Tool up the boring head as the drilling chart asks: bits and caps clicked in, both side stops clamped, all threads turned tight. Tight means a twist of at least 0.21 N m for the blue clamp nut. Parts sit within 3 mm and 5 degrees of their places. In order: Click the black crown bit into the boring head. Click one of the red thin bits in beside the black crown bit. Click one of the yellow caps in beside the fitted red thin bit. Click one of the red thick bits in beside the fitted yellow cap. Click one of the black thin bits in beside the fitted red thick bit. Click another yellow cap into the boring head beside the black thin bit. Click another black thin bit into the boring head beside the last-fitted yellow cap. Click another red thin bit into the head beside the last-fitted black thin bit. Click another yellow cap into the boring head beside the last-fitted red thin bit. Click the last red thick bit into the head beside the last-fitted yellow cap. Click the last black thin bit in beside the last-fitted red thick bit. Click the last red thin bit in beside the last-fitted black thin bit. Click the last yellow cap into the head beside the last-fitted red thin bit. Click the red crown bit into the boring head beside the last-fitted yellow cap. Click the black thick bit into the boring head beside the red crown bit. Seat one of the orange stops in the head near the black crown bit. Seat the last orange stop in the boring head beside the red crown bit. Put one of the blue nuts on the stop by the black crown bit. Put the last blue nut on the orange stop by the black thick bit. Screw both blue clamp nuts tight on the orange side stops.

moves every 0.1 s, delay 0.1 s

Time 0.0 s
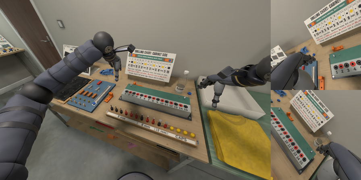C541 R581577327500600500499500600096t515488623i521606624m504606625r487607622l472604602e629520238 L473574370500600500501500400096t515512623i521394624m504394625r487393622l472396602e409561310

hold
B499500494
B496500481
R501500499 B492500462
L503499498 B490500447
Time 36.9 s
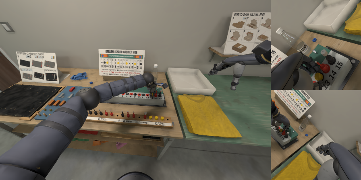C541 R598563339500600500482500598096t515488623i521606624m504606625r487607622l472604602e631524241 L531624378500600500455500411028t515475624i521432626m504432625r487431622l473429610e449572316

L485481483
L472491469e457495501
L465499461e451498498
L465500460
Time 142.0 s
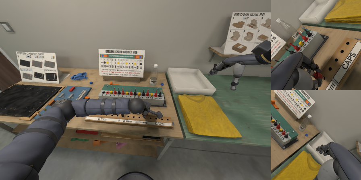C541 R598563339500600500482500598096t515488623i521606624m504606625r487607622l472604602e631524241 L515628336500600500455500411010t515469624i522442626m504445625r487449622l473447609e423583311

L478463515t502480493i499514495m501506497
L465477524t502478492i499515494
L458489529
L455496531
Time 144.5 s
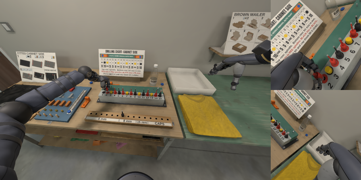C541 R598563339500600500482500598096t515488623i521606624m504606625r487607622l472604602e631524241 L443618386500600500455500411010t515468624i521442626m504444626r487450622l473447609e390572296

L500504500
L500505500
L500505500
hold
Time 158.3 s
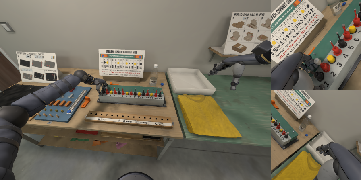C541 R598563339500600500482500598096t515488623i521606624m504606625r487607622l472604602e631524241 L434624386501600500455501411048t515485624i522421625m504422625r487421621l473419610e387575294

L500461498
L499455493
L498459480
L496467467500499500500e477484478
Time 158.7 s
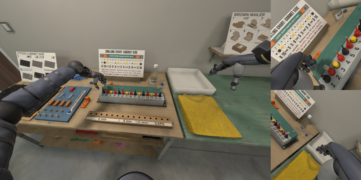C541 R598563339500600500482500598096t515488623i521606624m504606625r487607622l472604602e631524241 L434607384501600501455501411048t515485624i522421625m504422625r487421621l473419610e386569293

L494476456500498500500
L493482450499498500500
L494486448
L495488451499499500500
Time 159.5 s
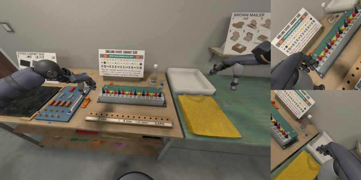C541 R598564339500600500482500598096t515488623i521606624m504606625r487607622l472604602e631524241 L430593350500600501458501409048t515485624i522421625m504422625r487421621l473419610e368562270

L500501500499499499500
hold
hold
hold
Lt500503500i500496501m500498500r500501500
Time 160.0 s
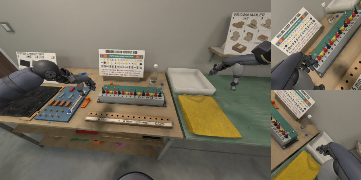C541 R598564339500600500482500598096t515488623i521606624m504606625r487607622l472604602e631524241 L430594350501600500459500409048t515485624i522421625m504422625r487421621l473419610e368562269

Lt500511501i501487502m500491501r501513496l500505500
Lt500520500i501482501m501482501r501530479l503526492
Lt500523499i502479498m502477500r502537455l507541471
Lt500517498i501485497m502481499r502523452l506533455
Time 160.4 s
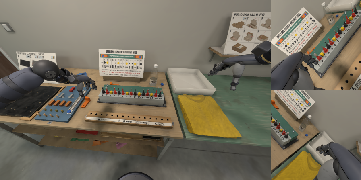C541 R598564339500600500482500598096t515488623i521606624m504606625r487607622l472604602e631524241 L430594350501600500459500409077t515499625i522405627m505408627r488445608l474437606e368562269

Li501492498r501508472l502515461
Ll500501479
Lr500500498
Ll501500498
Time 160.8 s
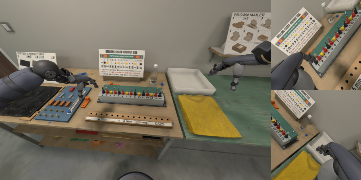C541 R598564339500600500482500598096t515488623i521606624m504606625r487607622l472604602e631524241 L430594350501600500459500409096t515512623i524394624m506394625r490461570l478461561e368562269

Rr500499500 Ll500500499
Ri501500500m501500500r500480501l501492504 Lr500500498l500500499
Ri502500500m502500500r501448487l503463506
Ri502500500r502437457l507439486
Rr502458447l506447460 Lr500499499
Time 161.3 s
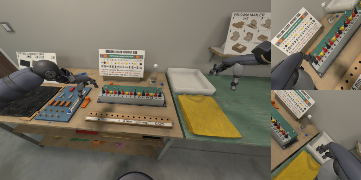C541 R598564339500600500482500598096t515488623i522605624m505606625r488582621l473591608e631524241 L430594350501600500459500409096t515512623i524394624m506394625r490460567l478461560e368562269

Rr502486461l505473456
Rr501499487l501496474
Rr500500498l500500491
Rr500500498
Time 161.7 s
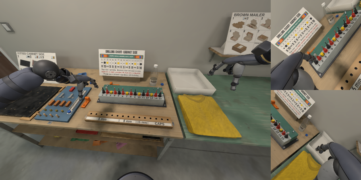C541 R598564339500600500482500598096t515488623i523606624m506606625r490540569l479538565e631524241 L430594350501600500459500409096t515512623i524394624m506394625r490460567l478461559e368562269

R501501499r500501497l500500498
R505503498500501501500r500500498l500500498
R510507497500502501500r500500499
R514511495500503502500r500500499l500500498
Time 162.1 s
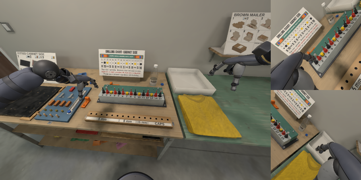C541 R599564338499600500482500598096t515488623i523606624m506606625r490540567l479538562e632526240 L430594350501600500459500409096t515512623i524394624m506394625r490460567l478461559e368562269

R515515494500503503500
R514520494500503503500l500501499
R511524496499503504500
R506527498498502504500e507535502
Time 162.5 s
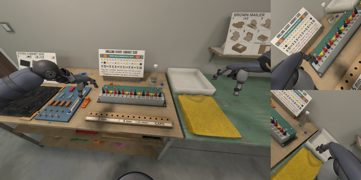C541 R605570336496600500487499599096t515488623i523606624m506606625r490540566l478539560e635536237 L430594350501600500459500409096t515512623i524394624m506394625r490460567l478461559e368562269

R499530501498500504500e506540507
R490532505499498503500e505542512
R481530509499496503500e502543519
R472527512499494502500e498541527
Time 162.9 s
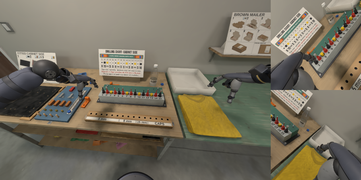C541 R604582337489599498487500599096t515488623i523606624m506606625r490540566l478539560e638552240 L430593350501600500459500409096t515512623i524394624m506394625r490460567l478461559e368562269

R464522516500492500500e494536533
R459516517501491499500e491529536
R457511517501490497500e489520538
R457507515501490496500e488514537
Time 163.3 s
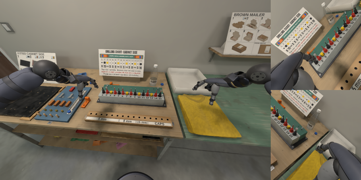C541 R590592343489599496476501597096t515488623i523606624m506606625r490540566l478539560e636568253 L430594350500600500459500409096t515512623i524394624m506394625r490460567l478461559e368562269

R459502514502490496500e487510535
R463500511503491496500e488507529
R469498509503493496500e489502525
R476498506502495496500e491500520
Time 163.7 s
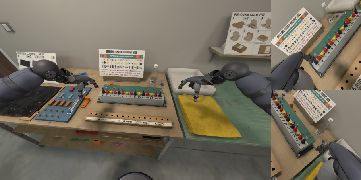C541 R573594349495600498462500593096t515488623i523606624m506606625r490540566l478539560e630573267 L430594350500600500459500409096t515512623i524394624m506394625r490460567l478461559e368562269

R484498504502496497500e493500514
R491499502e497500506
hold
R500499500500500500500
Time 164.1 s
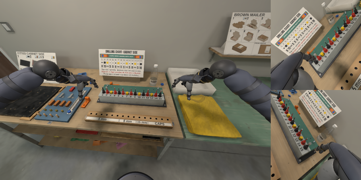C541 R566594351500600500457500590096t515488623i523606624m506606625r490540566l478539560e627573274 L430594350501600500459500409096t515512623i524394624m506394625r490460567l478461559e368562269

hold
hold
B500500502
B500500512
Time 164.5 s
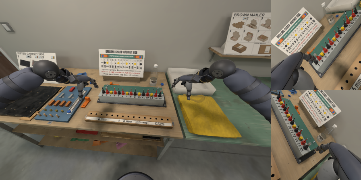C541 R566593351500600500457500590096t515488623i523606624m506606625r490540566l478539560e627573274 L430594350501600500459500409096t515512623i524394624m506394625r490460567l478461559e368562269

B500500528
R498500500 L498500499 B500500545
L497500499500500500500 B500500558
B500500566
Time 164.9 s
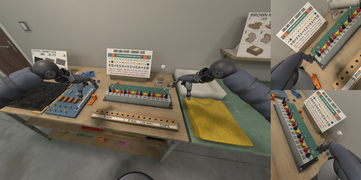C541 R565594351500600500457500590096t515488623i523606624m506606625r490540566l478539560e628573271 L430594350500600500459500409096t515512623i524394624m506394625r490460567l478461559e369562272

R499499500 L499500500 B500500568
B500500564
B500500556
B500500543
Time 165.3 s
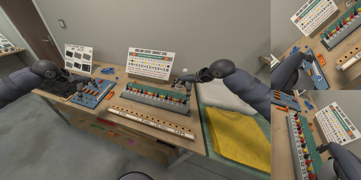C541 R565593351500600500457500590096t515488623i523606624m506606625r490540566l478539560e628573272 L430594350500600500459500409096t515512623i524394624m506394625r490460567l478461559e369562271

B500500527
R502500499 L502499500 B502500512
R503501499 L503499500 B512500512
R502501500 B527501526
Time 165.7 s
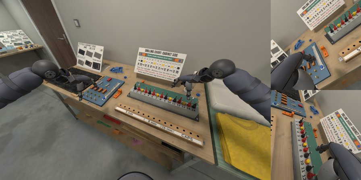C541 R566593351500600500457500590096t515488623i523606624m506606625r490540566l478539560e627573274 L430594350500600500459500409096t515512623i524394624m506394625r490460567l478461559e368562269

R499502504 L499502504 B541502545
B550503555
R496501505 B554503557
L498500499 B550502552
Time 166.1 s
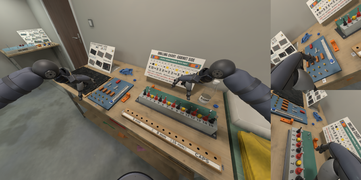C541 R565594351500600500457500590096t515488623i523606624m506606625r490540566l478539560e628573268 L430594350500600500459500409096t515512623i524394624m506394625r490460567l478461559e369562268

B540502542
B526501528
R501498495 L502498497
R502498495
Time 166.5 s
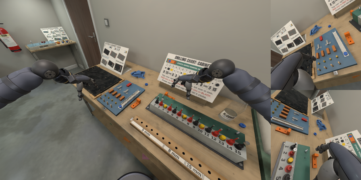C541 R565594351500600499457501590096t515488623i523606624m506606625r490540566l478539560e627573272 L430594349500600499459500409096t515512623i524394624m506394625r490460567l478461559e368562267

hold
hold
hold
hold
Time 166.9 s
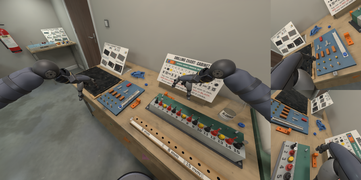C541 R566593351500600500457500590096t515488623i523606624m506606625r490540566l478539560e627573274 L430593350500600500459500409096t515512623i524394624m506394625r490460567l478461559e368562269

hold
hold
hold
hold
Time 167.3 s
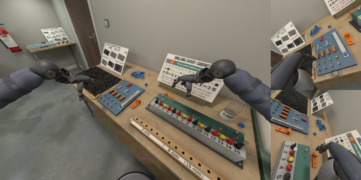C541 R566593351500600500457500590096t515488623i523606624m506606625r490540566l478539560e627573274 L430594350500600500459500409096t515512623i524394624m506394625r490460567l478461559e368562269

R500509513500496500500t500502501i500497501m500498500
R500518527500492500500t500510501i500487501m500490500
R499526539500488500500t500511501i500485501m500488500
R500530547500486500500t500514501i501489500m500488500
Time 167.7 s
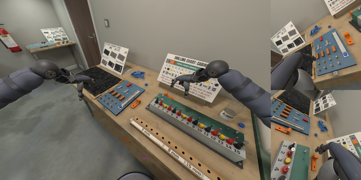C541 R566598359500600500450500587089t515494624i523596626m506600625r490540566l478539560e625575277 L430594350500600500459500409096t515512623i524394624m506394625r490460567l478461559e368562269

R500533550500485500500t500512500i501490500m500488500
R499533550501485500500t500512500i500489500m500488500
R499532549501486500500t500512500i500489500m500488500
R500530548501486500500t500511500i500489500m500488500
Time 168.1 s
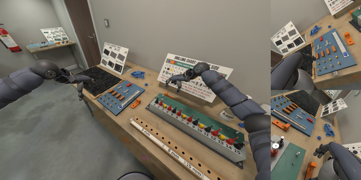C541 R565612379500600499432501574059t515509624i524582626m506585625r490540566l478539560e613581290 L430594350500600500459500409096t515512623i524394624m506394625r490460567l478461559e368562269

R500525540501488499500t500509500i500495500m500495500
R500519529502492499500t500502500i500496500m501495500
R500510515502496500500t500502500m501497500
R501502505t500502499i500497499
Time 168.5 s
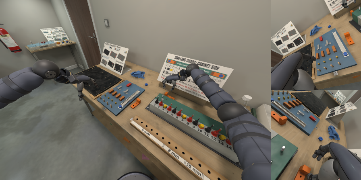C541 R565622394500600499422500562042t515518625i524574626m506576625r490540566l478539560e597581303 L430594350500600500459500409096t515512623i524394624m506394625r490460567l478461559e368562269

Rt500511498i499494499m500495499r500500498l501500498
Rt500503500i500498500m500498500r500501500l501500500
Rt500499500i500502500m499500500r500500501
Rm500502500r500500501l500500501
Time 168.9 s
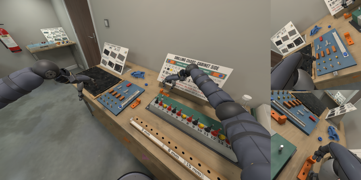C541 R565622395500600500422500562032t515524624i523570625m507572625r490540565l479539559e595581305 L430594350500600500459500409096t515512623i524394624m506394625r490460567l478461559e368562269

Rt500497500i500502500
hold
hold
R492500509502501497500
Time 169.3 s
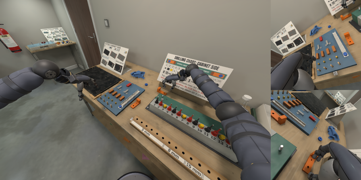C541 R565622395500600500422500562038t515520624i524573625m507573625r490540566l479539560e595581305 L430594350500600500459500409096t515512623i524394624m506394625r490460567l478461559e368562269

R484500519505502495500
R477500528508503493500
R475500531509504492500
R478499527508504493500
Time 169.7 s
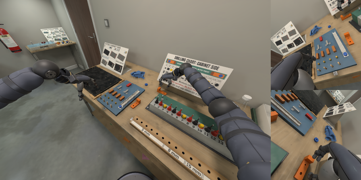C541 R559623404508599508424501565038t515520624i524573625m507573625r490540566l479539560e589579308 L430594350500600500459500409096t515512623i524394624m506394625r490460567l478461559e368562269

R484499520507503495500
R492499511
hold
hold
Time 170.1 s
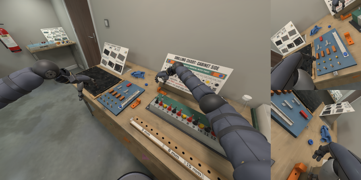C541 R553622411514598515426500568038t515520624i524573625m507573625r490540566l479539560e580577312 L430594350500600500459500409096t515512623i524394624m506394625r490460567l478461559e368562269

R500500500
hold
hold
R500513500
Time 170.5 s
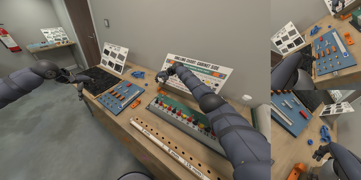C541 R553622412514598515426500568038t515520624i524573625m507573625r490540566l479539560e580577312 L430594350500600500459500409096t515512623i524394624m506394625r490460567l478461559e368562269

R500525500
R500531500
R500529500
R500526500
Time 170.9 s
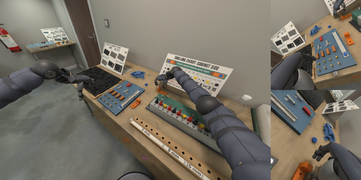C541 R553632412514598515426500567038t515520624i524573625m507573625r490540566l479539560e577580312 L430594350500600500459500409096t515512623i524394624m506394625r490460567l478461559e368562269

R500522499
R500513500
hold
R500499500
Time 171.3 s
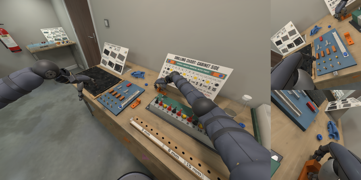C541 R553640412514598515426500567038t515520624i524573625m507573625r490540566l479539560e574583312 L430594350500600500459500409096t515512623i524394624m506394625r490460567l478461559e368562269

hold
hold
Rt500503500i500497500m500496500
Rt500504500i500496500
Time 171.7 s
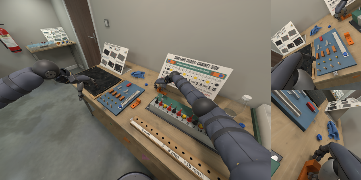C541 R553640412514598515426500568038t515520624i524573625m507573625r490540566l479539560e574583312 L430594350500600500459500409096t515512623i524394624m506394625r490460567l478461559e368562269

Ri500496500m500496500
Rt500503500i500496500m500496500
Rt500503500i500496500m500496500
Ri500496500m500496500
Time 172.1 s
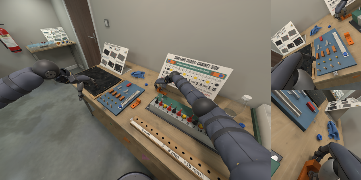C541 R553640411514598515426500567028t515525624i524568625m507568625r490540566l479539560e574583312 L430594350500600500459500409096t515512623i524394624m506394625r490460567l478461559e368562269

R500500500t500503500i500496500m500496500
Rt500503500i500496500m500496500
Rt500503500i500496500m500496500
Rt500503500i500496500m500496500
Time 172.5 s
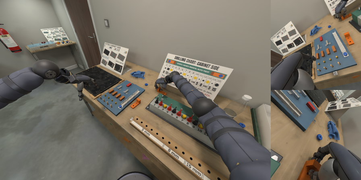C541 R553640412514598515426500568020t515528624i524563625m507563625r490540566l479539560e574583312 L430594350500600500459500409096t515512623i524394624m506394625r490460567l478461559e368562269

Rt500503500i500495500m500495500
Rt500503500i500495500m500495500
Rt500504499i500498499m500499499
Rt501513496i499495498m499496497r500500498l500500498
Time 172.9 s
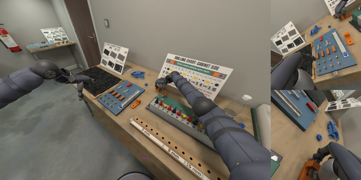C541 R553640412514598515426500567015t515529624i524559626m507559626r490540566l479539560e574583312 L430594350500600500459500409096t515512623i524394624m506394625r490460567l478461559e368562269

Rt502522492i498492496m499492495r500500497
Rt502523492i498490496m499490495r500500497l501500497
R500497499i498489496m499489495r500500497
R501485496i498488496r500500497l501501497e516497496
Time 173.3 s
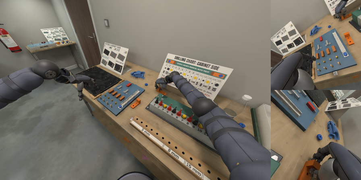C541 R553640411514598515426500568013t516532624i523559625m506559624r490540563l479539557e574583312 L430594350500600500459500409096t515512623i524394624m506394625r490460567l478461559e368562269

R502472491r500500497
R505468479500501500500t502522492m500490496r500500497l500500498
R506471467r500500497l500500498
R508473459
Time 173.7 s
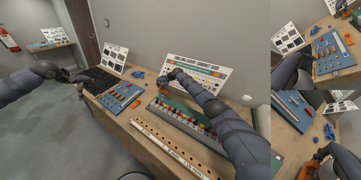C541 R555629405514598515427500568012t515531624i523559625m506559625r490540560l479540554e585583309 L430594350500600500459500409096t515512623i524394624m506394625r490460567l478461559e368562269

R509470454r500501498l500501498
R510468451499501500500
R510466449e541489470
R510466449r499501499l500501499e537486470
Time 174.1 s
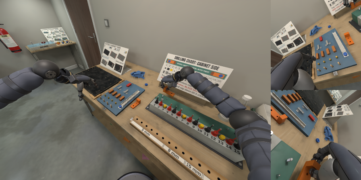C541 R558617386515598516427500569012t515531624i523559625m506559625r491541557l479541552e605583296 L430594350500600500459500409096t515512623i524394624m506394625r490460567l478461559e368562269

R510466450e533485470
R510467450499501501500
R509467451r500502499
R509470456499501500500
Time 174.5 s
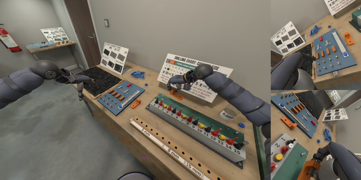C541 R563603364514598516428500569012t515531624i523559625m506559625r490542556l478542551e620577283 L430594350500600500459500409096t515512623i524394624m506394625r490460567l478461559e368562269

R507476464
R505484476
R502492490
hold
